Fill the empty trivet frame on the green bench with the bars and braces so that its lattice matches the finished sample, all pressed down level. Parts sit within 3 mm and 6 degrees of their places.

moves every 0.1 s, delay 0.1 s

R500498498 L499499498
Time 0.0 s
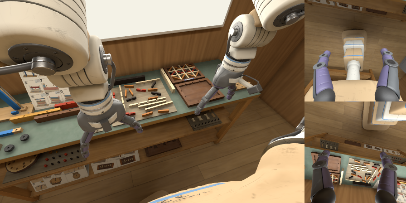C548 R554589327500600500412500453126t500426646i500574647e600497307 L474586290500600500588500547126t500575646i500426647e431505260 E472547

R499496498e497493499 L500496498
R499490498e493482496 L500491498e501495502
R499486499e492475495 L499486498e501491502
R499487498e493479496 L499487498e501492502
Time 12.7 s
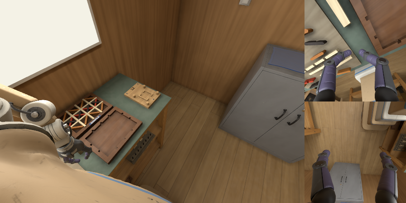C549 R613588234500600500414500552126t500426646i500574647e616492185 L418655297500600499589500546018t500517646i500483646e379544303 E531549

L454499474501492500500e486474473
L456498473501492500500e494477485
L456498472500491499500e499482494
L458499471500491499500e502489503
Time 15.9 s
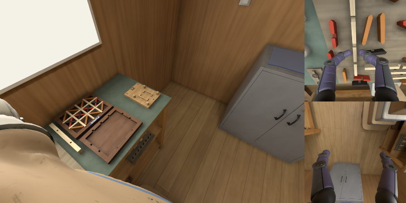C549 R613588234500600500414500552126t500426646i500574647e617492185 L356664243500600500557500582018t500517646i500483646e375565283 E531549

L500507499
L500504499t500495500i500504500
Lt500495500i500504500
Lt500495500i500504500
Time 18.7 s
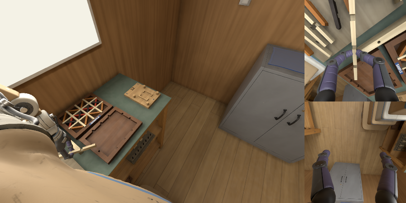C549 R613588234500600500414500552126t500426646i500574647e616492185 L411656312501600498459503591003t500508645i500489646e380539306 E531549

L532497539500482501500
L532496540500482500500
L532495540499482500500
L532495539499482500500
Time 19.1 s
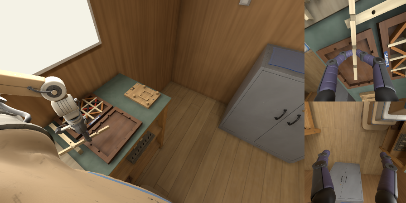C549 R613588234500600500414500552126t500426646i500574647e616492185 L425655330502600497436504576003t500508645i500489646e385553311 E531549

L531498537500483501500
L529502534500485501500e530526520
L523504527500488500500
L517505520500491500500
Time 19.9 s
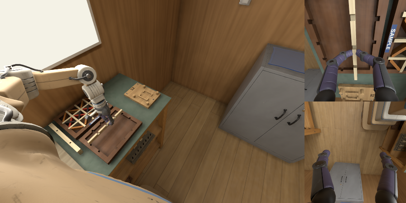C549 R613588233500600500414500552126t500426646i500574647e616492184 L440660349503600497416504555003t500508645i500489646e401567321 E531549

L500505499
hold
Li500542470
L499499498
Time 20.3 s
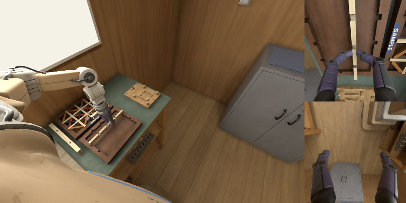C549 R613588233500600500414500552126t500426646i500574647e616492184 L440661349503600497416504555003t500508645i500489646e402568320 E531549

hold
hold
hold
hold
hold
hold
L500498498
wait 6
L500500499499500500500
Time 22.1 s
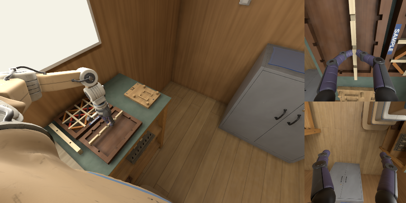C549 R613588233500600500414500552126t500426646i500574647e616492184 L440663349503600496416504555003t500508645i500489646e402569320 E531549

L499502499
L500502499
L500503499
L500504499
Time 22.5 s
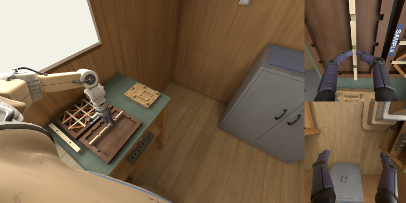C549 R613588233500600500414500552126t500426646i500574647e616492184 L440664349503600496416504555003t500508645i500489646e403569320 E531549

L500503499
L500501499
hold
hold
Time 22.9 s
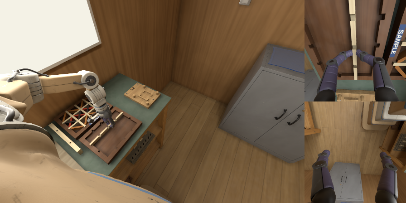C549 R613588233500600500414500552126t500426646i500574647e616492184 L440666349503600496416504555003t500508645i500489646e403570320 E531549

L500501499
L500503499t500480489i500534479
L501503498t500493497i500513495
L501501498t500501500i500499500
L501501498t500503500i500497500
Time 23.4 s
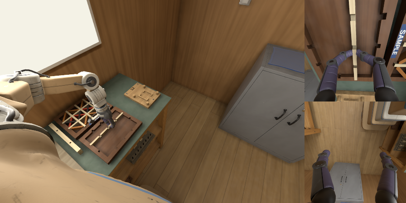C549 R613588233500600500414500552126t500426646i500574647e616492184 L440667349503600497416504555005t500510645i500488646e404571320 E531549

Lt500503500i500497500
hold
Lt500501500
L500496498i500499500
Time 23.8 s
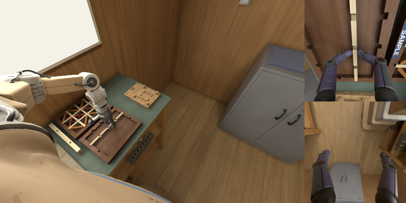C549 R613588233500600500414500552126t500426646i500574647e616492184 L440668349503600496416504555011t500513645i500485646e404571320 E531549

L500492498
L499485498
L498481496
L494484489t500502500
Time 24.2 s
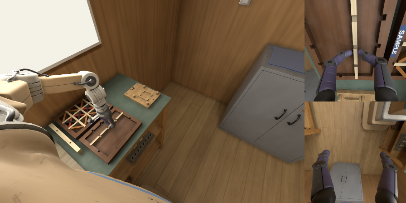C549 R613588233500600500414500552126t500426646i500574647e616492184 L440663349503600497416504555012t500514645i500485646e401568320 E531549

L489490482t500503500i500499500
L483494471
L478496462500500500500t500502500
L474497457
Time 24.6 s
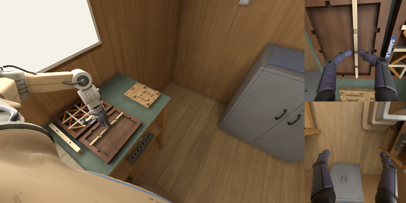C549 R613588233500600500414500552126t500426646i500574647e616492184 L434660339503600497416504555016t500516646i500484646e392562315 E531549

L472497452500501500500i500499500
L471496451501501500500
L472494452
L471495451500500500500
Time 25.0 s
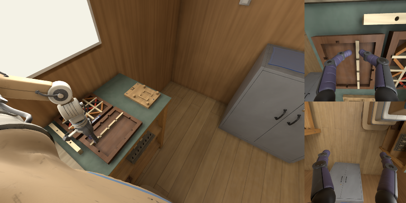C549 R613588234500600500414500552126t500426646i500574647e616492184 L423659319502600498417503555017t500517646i500483646e382549308 E531549

L471498451
L472501452500500500500
L473503452
L472502451501501500500
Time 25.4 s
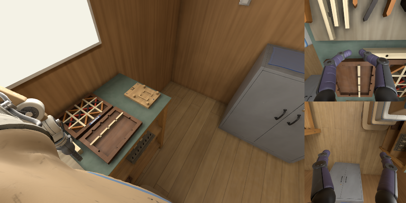C549 R613588234500600500414500552126t500426646i500574647e616492185 L411659298501600498417502555018t500517646i500483646e380540306 E531549

L471500451
L472499452501500500500
L472499453
L472499454502500500500
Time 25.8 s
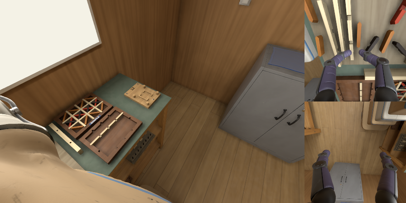C549 R613588234500600500414500552126t500426646i500574647e616492185 L398659277501600498417502556018t500517646i500483646e378543303 E531549

L471499452
L474500456
L477501460
L481501467501500501500
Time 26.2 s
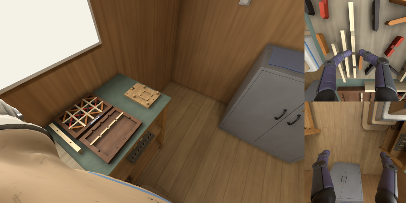C549 R613588234500600500414500552126t500426646i500574647e616492185 L387660257501600499417501556018t500517646i500483646e376553295 E531549

L485502474
L491502483
L495501490e501510495
Le501505500
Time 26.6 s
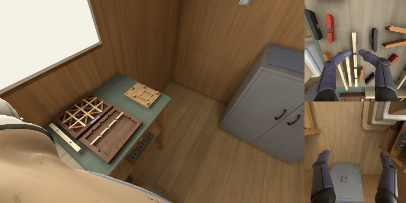C549 R613588234500600500414500552126t500426646i500574647e616492185 L381661248500600500417500556018t500517646i500483646e375558290 E531549

L500499499
hold
hold
hold
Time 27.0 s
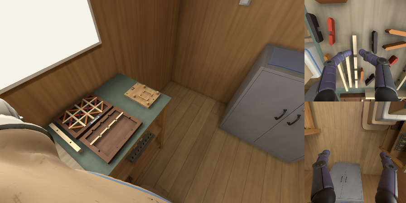C549 R613588234500600500414500552126t500426646i500574647e616492185 L381661247500600500417500556018t500517646i500483646e375559290 E531549

hold
hold
L500500500
hold
hold
L500499500
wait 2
L500503497
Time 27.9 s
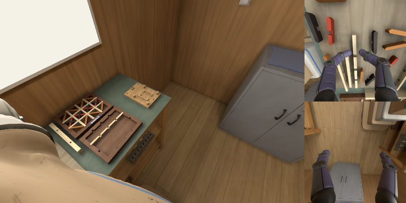C549 R613588234500600500414500552126t500426646i500574647e616492185 L381661247500600500417500556018t500517646i500483646e375558290 E531549

L500507496
L500509497
L500509499t500496500i500504500
L501507499
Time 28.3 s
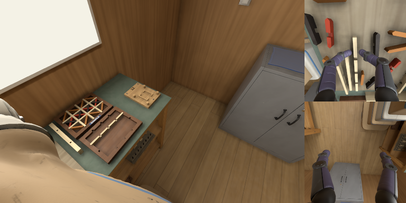C549 R613588234500600500414500552126t500426646i500574647e616492185 L380665247500600500417500556016t500516646i500484646e375561289 E531549

L501504499t500496500i500504500
Lt500496500i500504500
Lt500496500i500504500
Lt500501500i500501500
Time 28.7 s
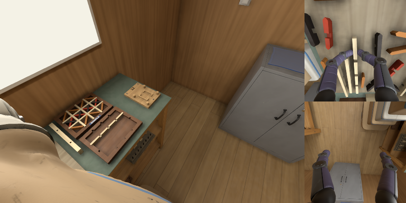C549 R613588234500600500414500552126t500426646i500574647e616492185 L381666246500600500417500556008t500512646i500488647e376562288 E531549

Lt500490496i500516493
L500496500t500479488i500531481
L500491500t500471482i500540471
L500483500i500539472
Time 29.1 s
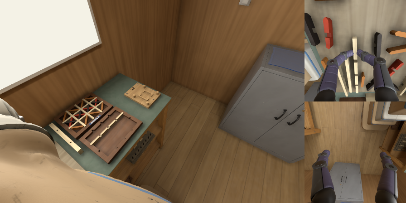C549 R613588234500600500414500552126t500426646i500574647e616492185 L381665247500600500417500556003t500510645i500490645e375561289 E531549

L503478502
L507481508
L513487516501500499500
L520493525
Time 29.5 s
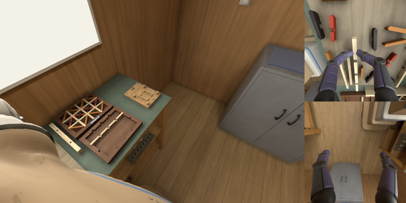C549 R613588234500600500414500552126t500426646i500574647e616492185 L384657250500600500417500556003t500510644i500490645e375555293 E531549

L527496533501500499500
L532497539
L533498541500499498500
L534499543
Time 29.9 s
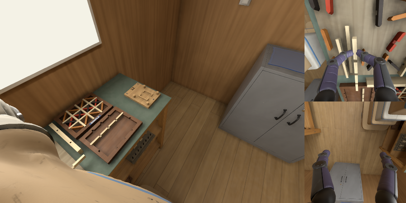C549 R613588234500600500414500552126t500426646i500574647e616491185 L397656267501600501417501556003t500509644i500490645e377546300 E531549

L534499542501500498500
L535499542501500498500
L535499542
L534499541500500499500
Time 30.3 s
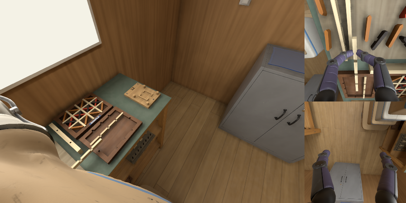C549 R613588234500600500414500552126t500426646i500574647e616491185 L412656286504600502417502556003t500509644i500490645e379541305 E531549

L533499542500500499500
L533499541500500499500
L533499541500500499500
L531502539500499499500
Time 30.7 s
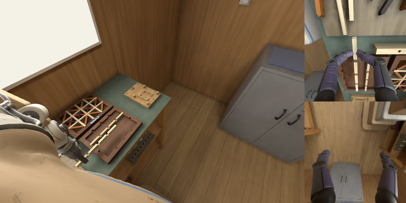C549 R613588234500600500414500552126t500426646i500574647e616492185 L427656305506600503417503556003t500509644i500490645e381547307 E531549

L528506536
L523510527500500500500
L518511520
L511510513501500500500
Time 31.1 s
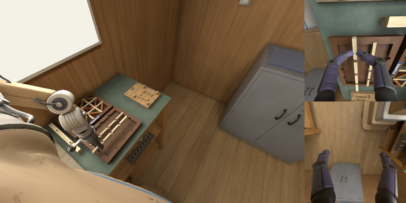C549 R613588234500600500414500552126t500426646i500574647e616492184 L437660318507600503416504555003t500509644i500490645e387560310 E531549

L506507507
L502504502
hold
hold
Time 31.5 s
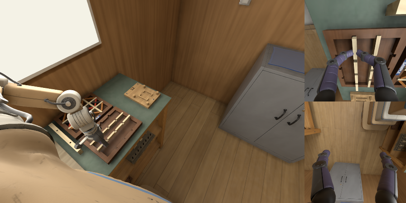C549 R613588234500600500414500552126t500426646i500574647e616492184 L438663320507600503416504555003t500509644i500490645e388563311 E531549

hold
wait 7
L501496498
L502495498500501501500
L501498499
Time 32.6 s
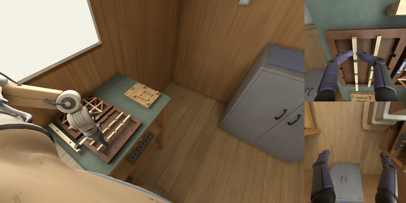C549 R613588234500600500414500552126t500426646i500574647e616492184 L439662320506600503417503555003t500509644i500490645e389563311 E531549

L500501499500500501500
L500502498
L500502499
L499502499
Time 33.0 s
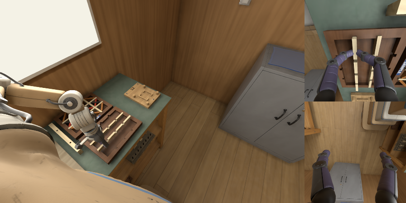C549 R613588234500600500414500552126t500426646i500574647e616491184 L439663320505600503417503555003t500509644i500490645e389564311 E531549

L500503499
L500504499
L500503499
L500501499
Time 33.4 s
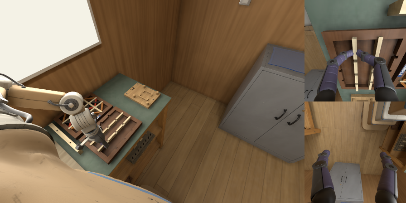C549 R613588234500600500414500552126t500426646i500574647e616492184 L439665320505600503417503555003t500509644i500490645e390565311 E531549

hold
L500499499
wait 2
L500501499
L500503499t500479489i500532481e502500502
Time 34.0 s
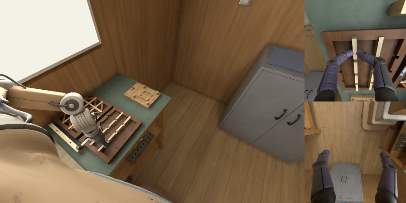C549 R613588234500600500414500552126t500426646i500574647e616492184 L439666320505600503417503555003t500509644i500490645e390565311 E531549

L500503499t500493497i500512495
L500502499t500501500i500499500
Lt500503500i500497500
hold
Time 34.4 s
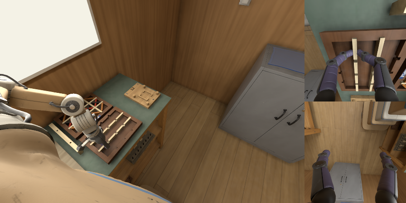C549 R613589234500600500414500552126t500426646i500574647e616492185 L439667320505600503417503555008t500512645i500488646e390566312 E531549

hold
Lt500501500i500499500
L500496499
L499492499t500501500i500498500
L498486499t500502501i500498501
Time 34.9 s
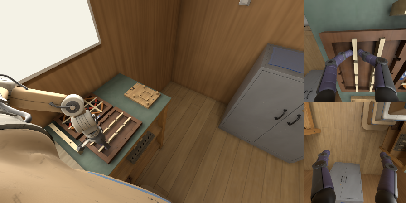C549 R613588234500600500414500552126t500426646i500574647e616492184 L439667320505600503417503555011t500514645i500486646e390565311 E531549

L496483499t500503501i500498501
L489485498i500498501
L480489496
L468491493500501501500t500501500
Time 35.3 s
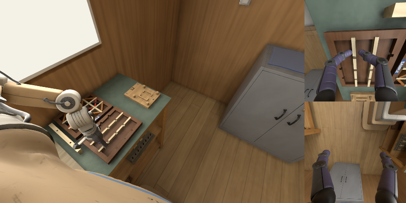C549 R613588234500600500414500552126t500426646i500574647e616492184 L435661319505600503417502555016t500516646i500484647e386558310 E531549

L458492491
L450494490499501501500
L447497490
L445499490
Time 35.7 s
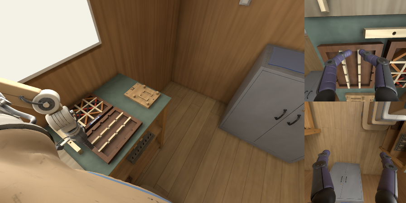C549 R613588234500600500414500552126t500426646i500574647e616492185 L417658316503600502417502556017t500517646i500484647e381542307 E531549

L445499491500501501500
L445501490
L445503489500501501500
L445502489
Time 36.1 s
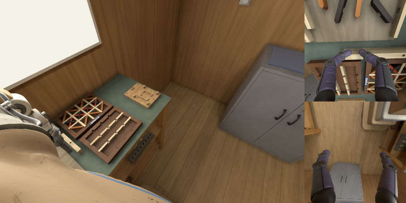C549 R613588234500600500414500552126t500426646i500574647e616492185 L393659311502600501418501557017t500517646i500484647e380534305 E531549

L445500490500500501500
L449500490499500501500
L454501490499501501500
L462501492500501501500
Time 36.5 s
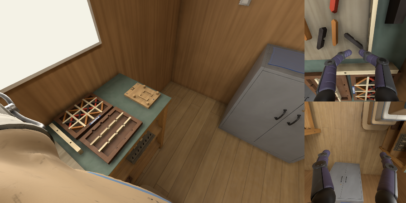C549 R613588234500600500414500552126t500426646i500574647e616492185 L370660307502600500418501558017t500517646i500484647e379535304 E531549

L472501494
L482500496
L490500497500500501500
L495500498
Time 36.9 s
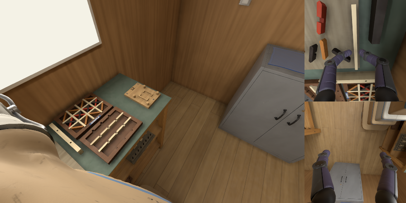C549 R613588234500600500414500552126t500426646i500574647e617492185 L359661305501600500419501558017t500517646i500484647e379538304 E531549

L499499498
hold
hold
hold
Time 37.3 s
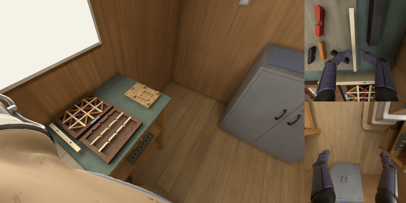C549 R613588234500600500414500552126t500426646i500574647e616492185 L358662305500600500419500558017t500517646i500484647e379538304 E531549

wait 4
L501502496
L502506494
L501508495
L501509498t500496500i500505500
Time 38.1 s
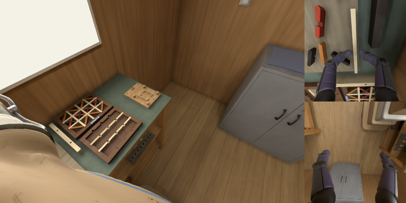C549 R613588234500600500414500552126t500426646i500574647e616492185 L359664304500600500419500558017t500517646i500484647e379541304 E531549

L501507499
L501504499t500496501i500505500
L500500499t500496501i500506500
Lt500495500i500506500
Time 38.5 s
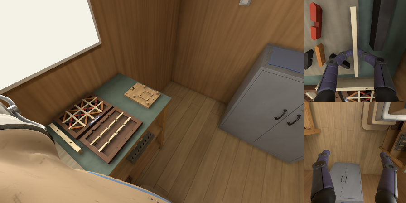C549 R613588234500600500414500552126t500426646i500574647e616492185 L359667304500600500419500558008t500513647i500488647e379543303 E531549

Lt500494497i500509496
Lt500483490i500526485
L500496499t500473483i500539472
L500491499t500471481i500541469
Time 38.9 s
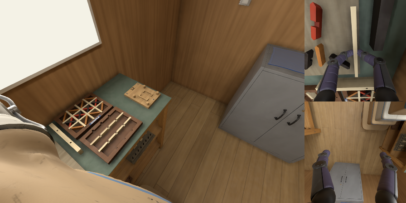C549 R613588234500600500414500552126t500426646i500574647e616492185 L359666304500600500419500558003t500511645i500491646e379543303 E531549

L501486499t500471482
L503482500500501500500
L509479503500504500500t500472483
L515478506500507500500
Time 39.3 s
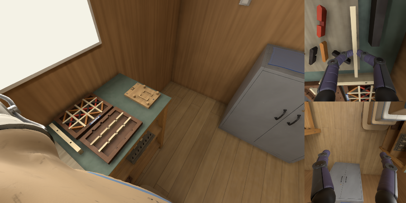C549 R613588234500600500414500552126t500426646i500574647e617492185 L361659305500600500420500561003t500510645i500490646e379536304 E531549

L523485511500511500500
L531492515500515499500
L536496518500517499500
L540498519500518499500
